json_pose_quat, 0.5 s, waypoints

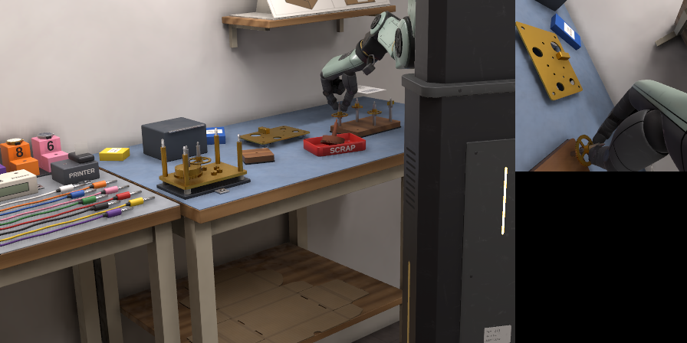R 707 31 75, 35 -10 -93, 60 79 14, 0, tips 19 45 148, 22 67 150, 8 53 86, -13 48 76. Base. Camera -1268 537 510, 95 -14 -29, -15 -99 -4
{"arm": {"position": [0.707, 0.031, 0.075], "rotation": [0.185, 0.324, 0.928, 0.010], "gripper": 0.000, "thumb": [0.019, 0.045, 0.148], "index": [0.022, 0.067, 0.150], "middle": [0.008, 0.053, 0.086], "ring": [-0.013, 0.048, 0.076]}, "base": [0.000, 0.000, 0.000]}

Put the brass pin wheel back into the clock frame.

{"arm": {"position": [0.707, 0.031, 0.083], "thumb": [0.021, 0.059, 0.144], "index": [0.025, 0.053, 0.145], "middle": [0.008, 0.053, 0.079], "ring": [-0.013, 0.049, 0.071]}}
